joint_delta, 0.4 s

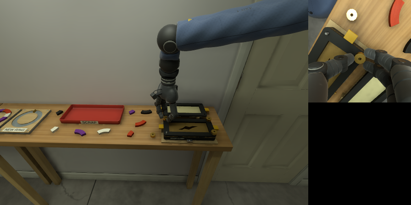R joints 117 24 -111 111 -73 20 142, 691 -38 948, -1 0 -100, 83 56 0, 19, tips 0 -23 177, 15 18 178, -15 19 178. Torso joints 581. Base. Head 2 35. Camera 144 -1 1414, 82 3 -58, 3 -100 0

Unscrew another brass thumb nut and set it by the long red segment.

R501498500500498500496481t500509496i500489496m500489497 E500500
